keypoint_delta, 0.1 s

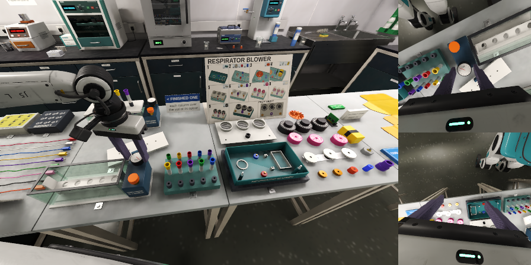R 414 149 106, 0 100 0, -99 0 16, 128. L -212 396 274, 0 100 0, -99 0 14, 55. Base. Head 9 46. Camera 516, 0 72 70, 100 0 0

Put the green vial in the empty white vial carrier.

R500500500 L518481504523500490478500511 E500500
